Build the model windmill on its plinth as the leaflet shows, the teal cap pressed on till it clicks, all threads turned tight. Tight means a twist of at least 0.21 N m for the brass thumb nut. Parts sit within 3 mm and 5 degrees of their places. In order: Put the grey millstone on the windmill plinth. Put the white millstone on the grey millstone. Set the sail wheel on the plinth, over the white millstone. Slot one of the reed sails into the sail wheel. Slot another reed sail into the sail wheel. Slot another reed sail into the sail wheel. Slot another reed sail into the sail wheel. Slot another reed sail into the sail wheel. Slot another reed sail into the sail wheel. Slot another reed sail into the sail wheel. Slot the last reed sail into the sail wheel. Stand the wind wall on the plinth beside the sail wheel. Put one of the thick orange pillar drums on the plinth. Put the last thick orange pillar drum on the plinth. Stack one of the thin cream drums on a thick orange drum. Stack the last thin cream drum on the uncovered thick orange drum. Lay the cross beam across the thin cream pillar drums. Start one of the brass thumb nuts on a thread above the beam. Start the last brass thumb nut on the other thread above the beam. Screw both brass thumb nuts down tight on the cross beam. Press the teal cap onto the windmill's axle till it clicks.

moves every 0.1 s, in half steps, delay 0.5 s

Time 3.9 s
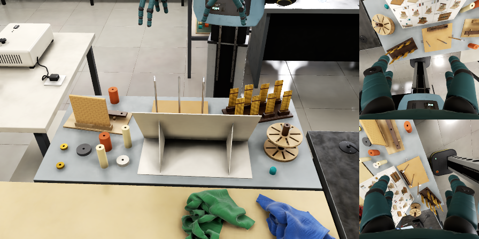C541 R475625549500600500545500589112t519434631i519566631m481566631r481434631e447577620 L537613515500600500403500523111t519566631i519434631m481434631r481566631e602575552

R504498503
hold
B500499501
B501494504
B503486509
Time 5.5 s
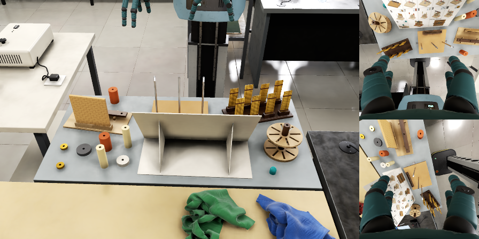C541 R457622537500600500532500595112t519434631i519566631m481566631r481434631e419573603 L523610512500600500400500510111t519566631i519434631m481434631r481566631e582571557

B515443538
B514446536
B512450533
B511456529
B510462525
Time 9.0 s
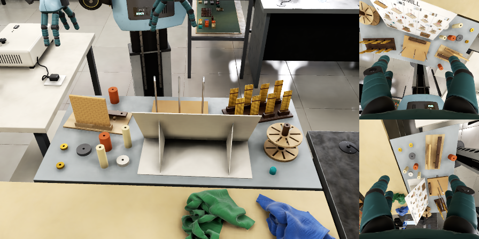C541 R398619497510599491527506596112t519434631i519566631m481566631r481434631e356580567 L494610497500600500402500480111t519566631i519434631m481434631r481566631e537571558

R467576491507504473500e473594491
R497582485509496475500e482596468
R525582478508488479500e491588453
R549574471507480485500e500578437
R566564464505474493500e513564425
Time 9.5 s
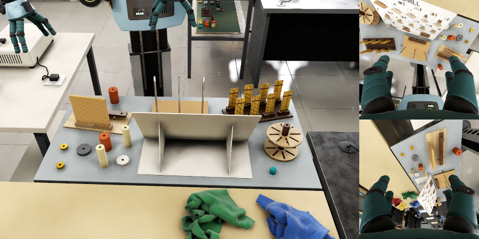C541 R377627497529595487543499590112t519434631i519566631m481566631r481434631e345597575 L494610497500600500402500480111t519566631i519434631m481434631r481566631e537571558

R579550463504470499500e521544416 Le498500498
R583536464501468506500e529522416 Le496500497
R583520464499466514500e535500417 Le496502497
R574508466496466522500e538482420 Le495502497
R561498469495470527500e540466431
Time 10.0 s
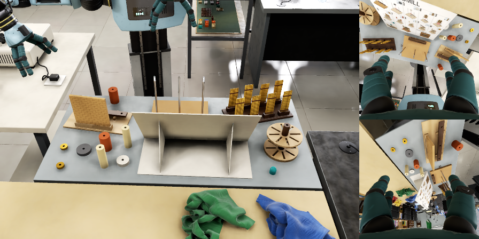C541 R381642492544590495535488593112t519434631i519566631m481566631r481434631e343612569 L494610497500600500402500480111t519566631i519434631m481434631r481566631e537571558

R546490473492474529500e538458442
R531482476492478531500e536450454
R518476479489484533500e534448462
R508474481489488533500e530448473
R501472484490490529500e526450483
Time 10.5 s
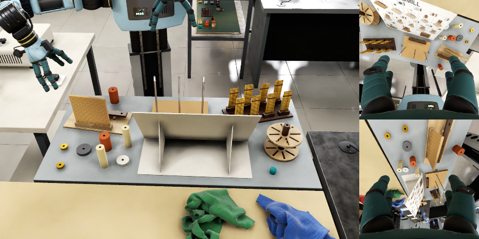C541 R398649483534594507511489599112t519434631i519566631m481566631r481434631e351616549 L494610497500600500402500480111t519566631i519434631m481434631r481566631e538571559

R496474487491494525500e523456486
R494476491494496521500e520464490
R493480493495498515500e516472493
R495486497496498509500
hold
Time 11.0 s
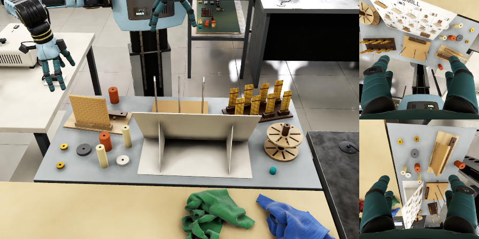C541 R402645478513599504500496600112t519434631i519566631m481566631r481434631e356607542 L494610497500600500402500480111t519566631i519434631m481434631r481566631e537571559

hold
R502498502500500502500
hold
hold
hold
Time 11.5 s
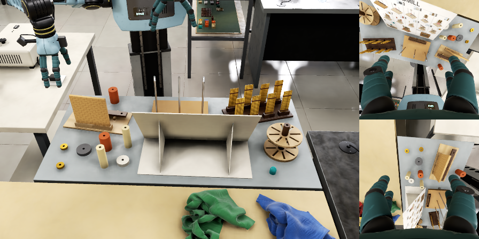C541 R400641476501600500497500600112t519434631i519566631m481566631r481434631e360599540 L494610497500600500402500480111t519566631i519434631m481434631r481566631e537571559

R503516505499500496500t500512500i500488500m500488500r500512500 L518512504t500488500i500512500m500512500r500488500
R505540505500500488500 L536528501
R505574505501500476500t500511500i500489500m500489500r500511500 L566552499t500489500i500511500m500511500r500489500
R505602503501500464500t500502501i500496501m500496501r500504501 L589572495t500489499i500510499m500510499r500489499
R505624503500500449500t500511501i500482501m500482501r500518501 L605586495t500489500i500511500m500511500r500489500
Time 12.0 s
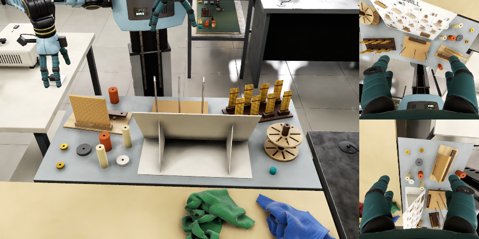C541 R400641476500600500497500600112t519434631i519566631m481566631r481434631e360599540 L494610497500600500402500480111t519566631i519434631m481434631r481566631e537571559

R507636504500500439500t500504500i500494501m500494501r500506501 L611592494t500489500i500511500m500511500r500489500
R505642505501502433500t500512500i500481500m500481500r500519500 L613594494t500488500i500512500m500512500r500488500e573534515
R503642505501502433500t500495499i500507498m500507498r500493498 L613596496t500488500i500511500m500511500r500489500
R503644505498504436500 L611592496t500489500i500511500m500511500r500489500
R504644503499504445500e512548482 L603586496t500495500i500510500m500510500r500490500
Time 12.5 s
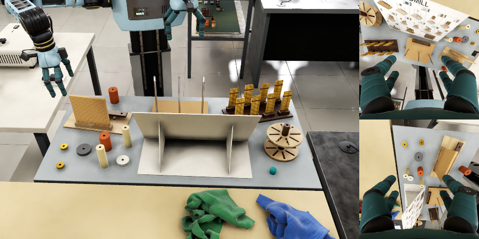C541 R401655476515599501497499600090t519447632i519553632m481553632r481447632e357605542 L505620496500600500402500480084t519549631i519449631m481449631r481551631e546573560

R506644501498504461500e525550468 L584568496t500496500i500505500m500505500r500495500
R506642501e535552456 L560548498t500499500i500501500m500501500r500499500
R507636504498502491500e542554455 L535524501t500493499i500508499m500508499r500492499
R507626504e544558462 L514510503t500499500i500501500m500501500r500499500
R507600504e538552471 Lt500495499i500509498m500509498r500491498e505508497
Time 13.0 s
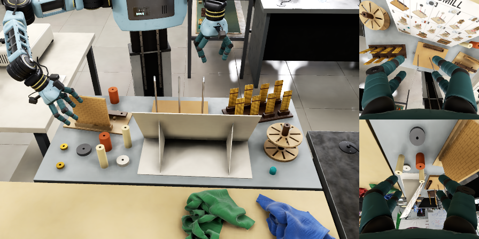C541 R404688477562578503497499600085t519449632i519550631m481550631r481450631e353620546 L531642494500600500402500480048t519531631i519467631m481467631r481533631e565582563

R505572503 Lt500502500i500499500m500499500r500501500
R505542503
R504522503
hold
R502502502
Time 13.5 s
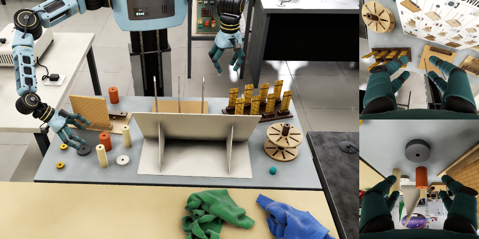C541 R405714476570572503497499600087t519448631i519552631m481552631r481448631e359629538 L539649494500600500402500480039t519527631i519472631m481472631r481528631e568585564

hold
hold
hold
hold
hold
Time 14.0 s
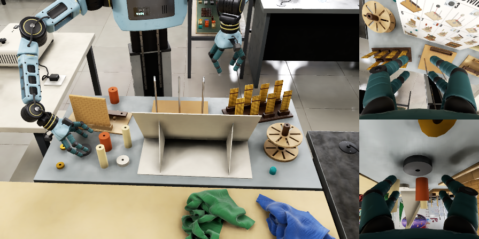C541 R406722477569572502498500600087t519448631i519552631m481552631r481448631e363635536 L539649494500600500402500480041t519529631i519471631m481471631r481528631e569586564

L503498507
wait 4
R498514500t500511500i500488500m500488500r500512500
R496528497
R496530497t500511500i500488500m500488500r500512500
R500522500t500511500i500488500m500488500r500512500
Rt500511500i500488500m500488500r500512500
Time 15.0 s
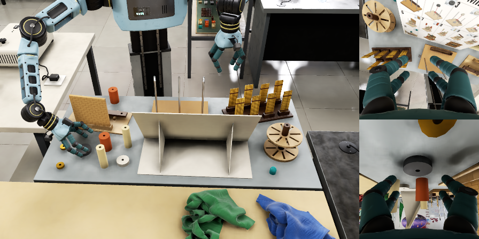C541 R406722477569572502498500600087t519448631i519552631m481552631r481448631e363635536 L539649494500600500402500480041t519529631i519471631m481471631r481528631e569586565

R502504502t500504500i500498500m500498500r500502500
Rt500505499i500490499m500490499r500509499
Rt500514497i500477495m500478495r500522495
Rt500523493i500464488m500466488r500534488
R500500502t500523493i500465487r500528488
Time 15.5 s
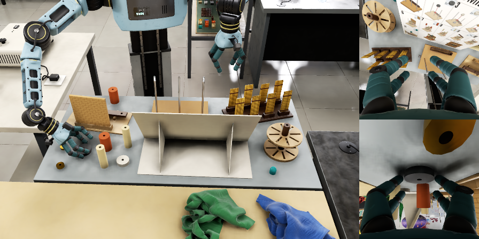C541 R405727476569572502498500600054t518465632i519535631m481534631r481466631e366639534 L539649494500600500402500480041t519529631i519471631m481471631r481528631e569586565

Rt500524494i500463487m500483493r500517493
R500500502498500500500t500518497i500471492m500501502r500500502
Rt500513498i500477495m500506504r500494504
Rt500510499i500482497m500510505r500490505
Rt500508499i500486498m500512504r500488504
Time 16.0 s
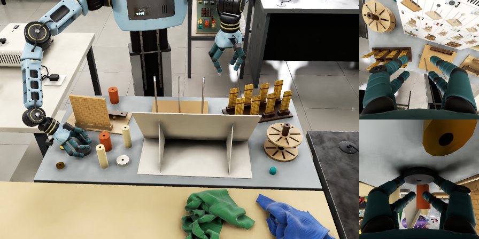C541 R405727476569572502498500600048t518468630i519532631m481509625r481491625e366639534 L539649494500600500402500480041t519529631i519471631m481471631r481528631e569586564

Rt500507499i500488498m500511503r500489503
R502488502t500506500i500491499m500509502r500490502
R503468505500496500500m500506501
R516436509500490500500t500508499i500486498m500500499r500499500
R535402517500482500500t500512498i500481496m500493498r500507498
R560384526498474500500t500514497i500478495m500490497r500511497
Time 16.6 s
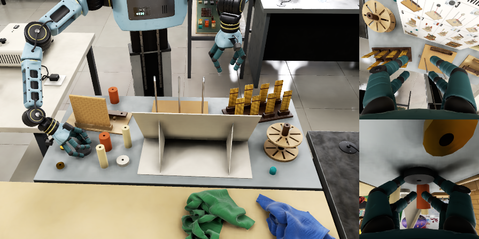C541 R405727476569572502498500600049t518468631i519533631m481514628r481486628e366639534 L539649494500600500402500480041t519529631i519471631m481471631r481528631e569586564

R580380536500468500500
R597388546500462498500t500512498i500480496m500498499r500503499e498450491
R610398553500458498500t500509499i500484497m500504501r500496501
R618406554500456498500t500507499i500487498m500507502r500493502
R623414557502456500500t500506499i500489498m500508502r500492502
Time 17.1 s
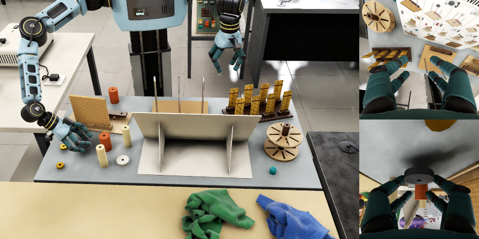C541 R409716477569572506491500600049t518468631i519533631m481519629r481481629e361630537 L539649494500600500402500480041t519529631i519471631m481471631r481528631e569586565

R627420560502456500500t500505500i500490499m500507502r500493502
R628426564502458500500t500507499i500487498m500502501r500498501
R630434565500462498500t500511498i500482496m500495499r500505499e560470453
R629438567500466498500t500514497i500479495m500490497r500509497
R631444567500472498500
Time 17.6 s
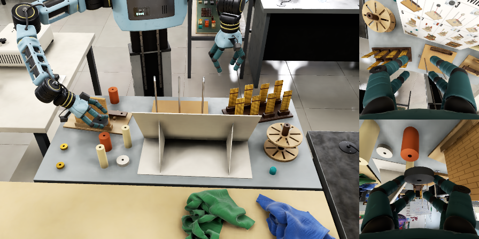C541 R430694487565572525464501593049t518468631i519533631m481518629r481482629e362621534 L539649494500600500402500480041t519529631i519471631m481471631r481528631e569586564

R633446571500480498500t500511498i500481496m500497499r500503499
R632452573t500509499i500484497m500503501r500497501
R632454575500496498500t500507499i500487498m500507502r500494502
R628460575t500506499i500489498m500508502r500492502e581474471
R624464574m500507502
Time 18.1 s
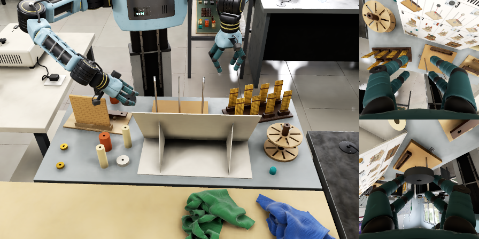C541 R458680501555572542439500579048t518468631i519533631m481516628r481484628e374615525 L539649494500600500402500480041t519529631i519471631m481471631r481528631e569586564

R607472566t500507499i500488498m500502501r500498501
R584480551t500510498i500483496m500496499r500504499
R552490535t500513498i500479495m500491497r500509497
R525502517
R507508505t500512498i500481496m500496499r500504499
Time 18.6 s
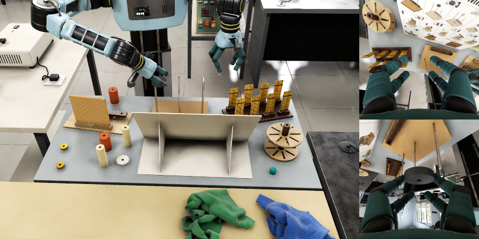C541 R486670516551572546433500574049t518467631i519533631m481520629r481480629e391609518 L539649494500600500402500480041t519529631i519471631m481471631r481528631e569586565

R500510502t500510499i500483497m500501501r500498501
R498508502t500508499i500486497m500505502r500495502
R498508502t500507499i500488498m500507502r500493502
Rt500506499i500489498m500507501r500494501
Rr500495501
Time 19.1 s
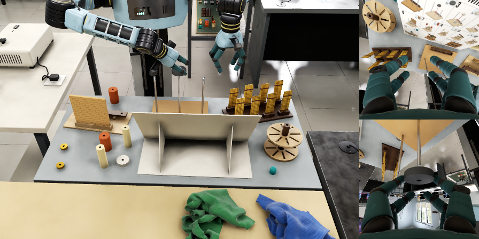C541 R500667525552572546433500574048t518468631i519533631m481515628r481485628e399608516 L539649494500600500402500480041t519529631i519471631m481471631r481528631e569586565

Rt500509499i500486498m500499500r500501500
Rt500512498i500481496m500493498r500506498
Rt500515497i500477494m500489497r500511497
Rr500508498
Rt500512498i500480495m500498499r500502499
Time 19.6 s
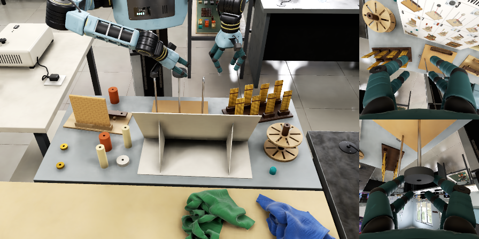C541 R500669525552572546433500575049t518467631i519533631m481521630r481479629e400609516 L539649494500600500402500480041t519529631i519471631m481471631r481528631e569586565

Rt500509499i500484497m500504502r500496502
Rt500507499i500487497m500508502r500492502
R495498503t500506499i500489498m500509502r500492502
Ri500490499m500507502r500493502
Rt500507499i500488498m500503501r500498501
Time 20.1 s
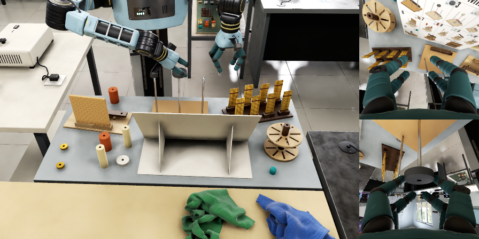C541 R500670525552572546433500575048t518468631i519533631m481513627r481487627e400609516 L539649494500600500402500480041t519529631i519471631m481471631r481528631e569586565

R498500502t500510499i500483497m500496499r500504499
Rt500513498i500479495m500491497r500509497
hold
Rt500511498i500482496m500497499r500503499
R498504502500500502500t500509499i500485497m500503501r500497501
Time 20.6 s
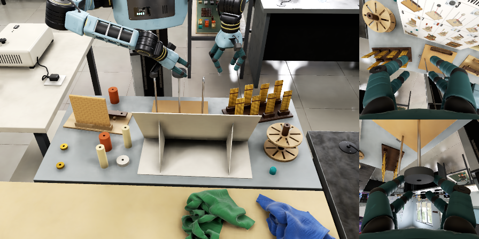C541 R500669525552572546433500575049t518467631i519533631m481522630r481478630e399609516 L539649494500600500402500480041t519529631i519471631m481471631r481528631e569586565

R498508500t500507499i500487498m500507502r500493502
R498512500t500506499i500489498m500507502r500492502
R498514502500500502500i500490499m500506502
R497518504t500508499i500487497m500501500r500499500
R497522504t500511498i500482496m500494498r500506498
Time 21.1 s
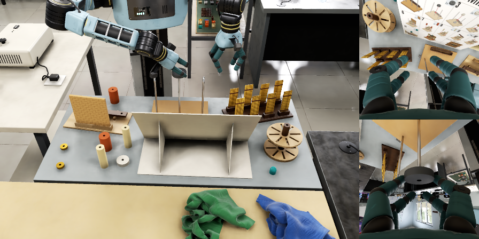C541 R500670525552572546433500575049t518468631i519533631m481515628r481485628e399609516 L539649494500600500402500480041t519529631i519471631m481471631r481528631e569586565

R498532502t500513498i500479495m500491498r500509498
R498544502
R498566502t500512498i500481496m500497499r500503499
R498584502t500510499i500484497m500503501r500497501
R500596502t500508499i500487498m500506502r500494502
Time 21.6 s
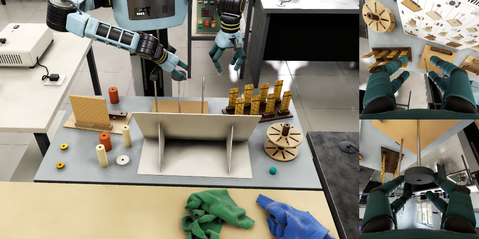C541 R500673525551572546433499575049t518467631i519533631m481521630r481478630e400610516 L539649494500600500402500480041t519529631i519471631m481471631r481528631e569586565

R500600502t500506499i500489498m500508502r500492502
R497600504i500490498m500507501r500493501
R497600504m500505501r500495501
R497600504t500508499i500486498m500499500r500501500e523560507
R498598502t500511498i500481496m500493498r500507498e527562509
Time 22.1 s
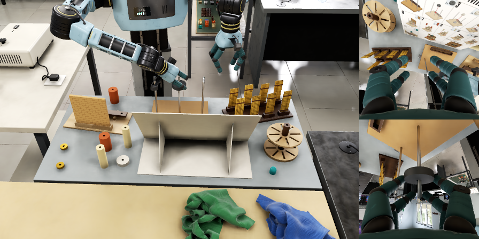C541 R500686525551572547433499574049t518468631i519533631m481515628r481484628e402616515 L539649494500600500402500480041t519529631i519471631m481471631r481528631e569586565

R498588502t500514497i500477494m500488496r500512496e524554511
R498572502i500478495m500491497r500509497
R497554504t500512498i500480496m500497499r500503499
R498536502t500509499i500484497m500504502r500496502
R500520502t500507500i500487498m500508503r500492503
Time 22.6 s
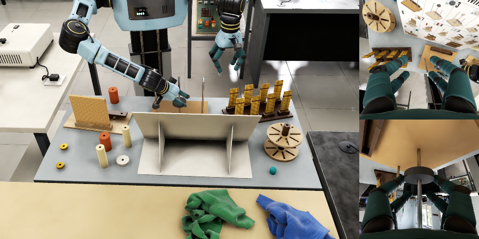C541 R500708525551572547433499574049t518468631i519533631m481522630r481478630e406630516 L539649494500600500402500480041t519529631i519471631m481471631r481528631e569586565

Rt500506499i500489498m500509502r500491502
Ri500490499m500507502r500493502
Rt500505499i500491499m500505501r500495501
Rt500508499i500486498m500498500r500502500
Rt500512498i500480496m500492498r500508498
